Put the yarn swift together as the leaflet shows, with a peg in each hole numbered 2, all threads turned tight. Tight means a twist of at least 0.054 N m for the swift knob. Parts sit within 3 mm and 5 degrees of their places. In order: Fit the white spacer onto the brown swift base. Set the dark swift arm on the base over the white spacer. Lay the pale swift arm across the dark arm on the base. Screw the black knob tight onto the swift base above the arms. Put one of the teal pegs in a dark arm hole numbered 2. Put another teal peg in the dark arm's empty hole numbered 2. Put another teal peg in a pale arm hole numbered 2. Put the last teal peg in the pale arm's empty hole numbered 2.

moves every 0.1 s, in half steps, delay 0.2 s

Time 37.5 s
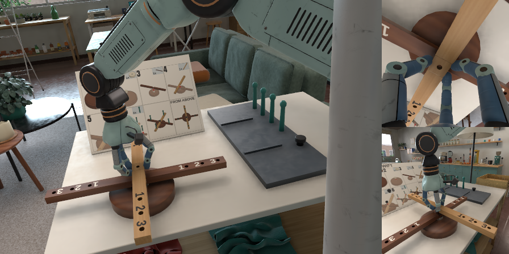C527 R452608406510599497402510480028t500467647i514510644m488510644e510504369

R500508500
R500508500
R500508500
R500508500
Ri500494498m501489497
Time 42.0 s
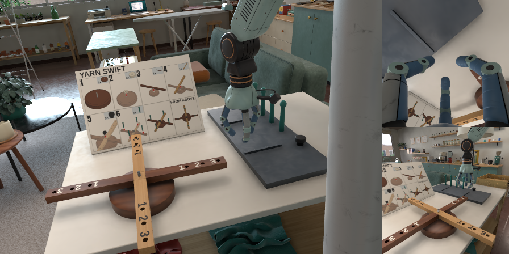C527 R534603434502600501420502440043t500470647i526515646m475515646e556477380

R600506536498482501500
R600510536498482501500
R597516535500484500500
R590522534500488500500
R578526530500490500500
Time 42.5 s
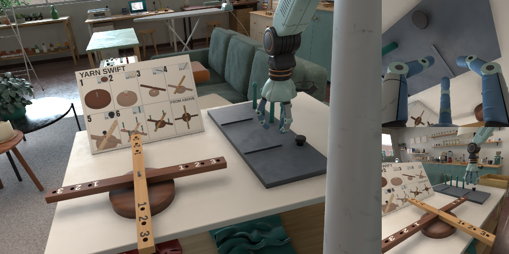C527 R561605444500600500431500428043t500470647i526515646m475515646e568479386

R562526524
R546524515
R523514508
hold
hold
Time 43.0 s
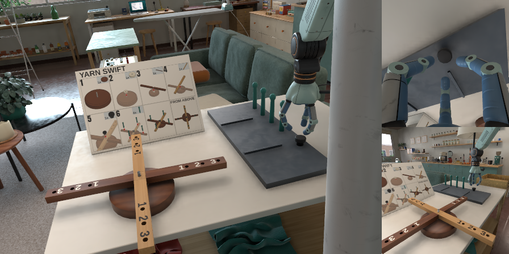C527 R576611449500600500434500425043t500470647i526515646m475515646e575485391

R500498500
hold
hold
R502514499500492500500
R506528498500484500500
R506534498500482500500
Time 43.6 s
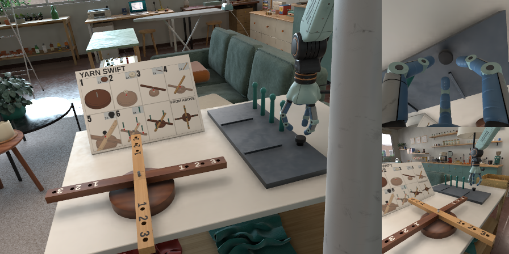C527 R576611449500600500435500424043t500470647i526515646m475515646e575485392

R502532499500488500500
R500528500500494500500
R500522500
R500512500
hold
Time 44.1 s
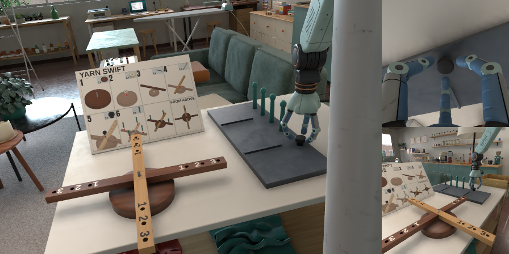C527 R577620449500600500444500417043t500470647i526515646m475515646e575490396

hold
Rt500506499i497498500m504498500
hold
Rt500505500i497498500m504498500
Rt500504500i497498500m504498500
Rt500504500i497498500m504498500
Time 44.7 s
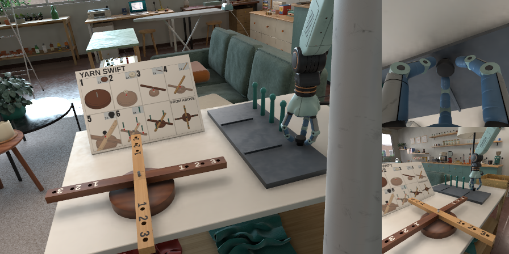C527 R577621449500600500443500418036t500475646i523514646m478513646e575490396

Rt500505500i497498500m504498500
Rt500499500i497498500m499500500
Rt500502499i498499499m503498499
Rt500506497i493496497m508495496
Rt500508497i492496496m510494495
R500498500m509494496
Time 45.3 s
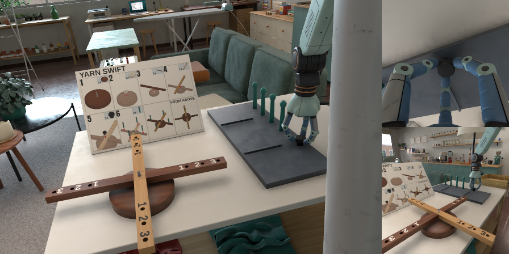C527 R577621449500600500443500418029t500479646i520512646m481512646e575490396

R500488500i493496497
R500476500
R500468500
R500464500
R500478500
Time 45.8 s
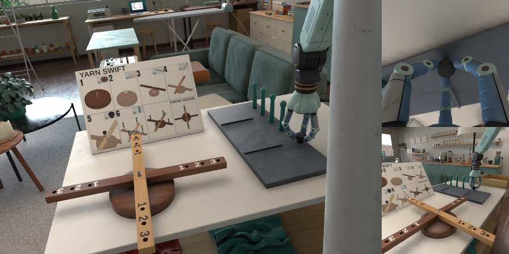C527 R577616449500600500443500418028t500479646i520511646m481511646e575487393

hold
hold
R488478497500498500500
R470454491500496500500
R448444481500490500500
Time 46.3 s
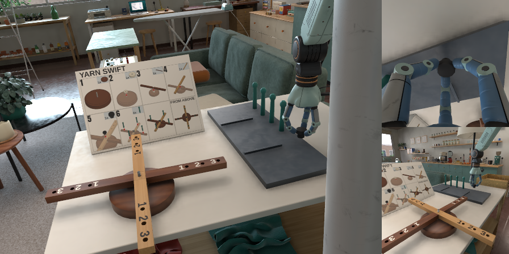C527 R576612449500600500444500417028t500479646i520511646m481511646e575484391

R430448473500484500500
R417462472500476500500
R409476469498470501500
R405488466498466501500
R405496466498464501500
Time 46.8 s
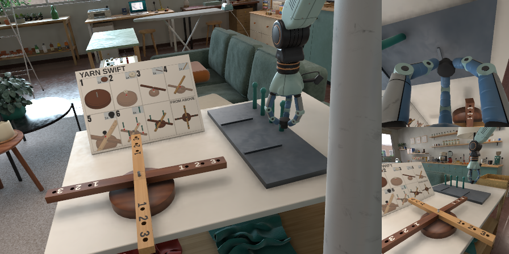C527 R556600442501600500460500408028t500479646i520511646m481511646e566476382

R403500465498462501500
R403500465501464502500
R404500467501464502500t500507497i492495497m509494496
R405500466498464501500i493496497m508495496
R403502465498464501500
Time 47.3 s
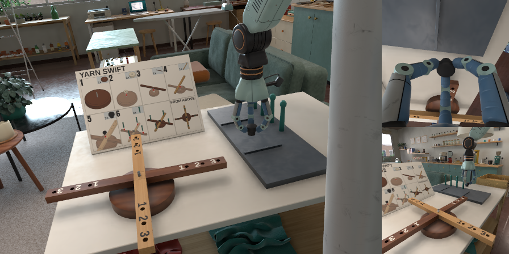C527 R527599432501600500497500400028t500479646i520511646m481511646e555475377

R403500465501464502500t500506498
R405500464501464502500m508494497
R405500466499464503500
R404500467498462501500
R404500469498464501500t500507497m509494496
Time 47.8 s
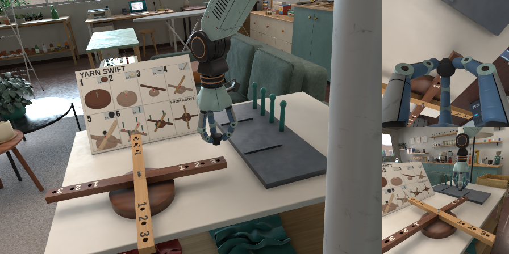C527 R503599423501600500528500404028t500479646i520511646m481511646e543478374

R405502466499464503500m508495496
R403502465501464502500
R404502467501466502500i492495497m510494496
R405506466500470500500i493496497m508495496
R408508467500476500500
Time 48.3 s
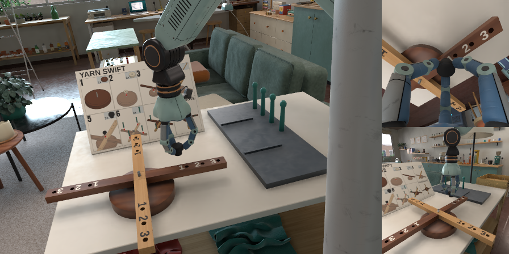C527 R473600413500600500562500421028t500479646i520511646m481511646e529484371

R416510470499484503500
R433512476499492503500
R452512483
R474506489
R492502497
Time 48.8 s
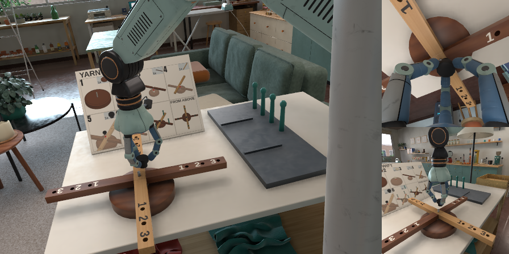C527 R456602407501600500570499428028t500479646i520511646m481511646e517493368

R500500500501500502500
hold
hold
hold
R501502502
R500506500
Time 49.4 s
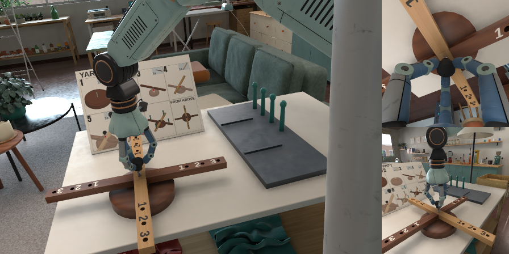C527 R455603406500600500570500428028t500479646i520511646m481511646e517494368

R500510500
R500510500
R500510500
R500510500
R500510500
